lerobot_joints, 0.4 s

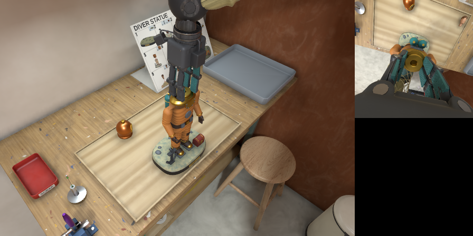R joints 145 19 38 100 141 65 43, 716 -76 301, 0 0 -100, 2 -100 0, 41. Torso joints 569. Base. Camera 373 309 725, 47 -50 -73, -71 -71 3
{"j1.pos": 145.0, "j2.pos": 19.3, "j3.pos": 38.2, "j4.pos": 100.4, "j5.pos": 141.4, "j6.pos": 65.2, "j7.pos": 43.4, "grip.pos": 36, "t1.pos": 568.6, "forward.pos": 0.0, "left.pos": 0.0, "turn_left.pos": 0.0}

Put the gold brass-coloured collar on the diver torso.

{"j1.pos": 144.5, "j2.pos": 19.2, "j3.pos": 38.0, "j4.pos": 100.8, "j5.pos": 141.0, "j6.pos": 64.4, "j7.pos": 43.6, "grip.pos": 1, "t1.pos": 568.6, "forward.pos": 0.0, "left.pos": 0.0, "turn_left.pos": 0.0}
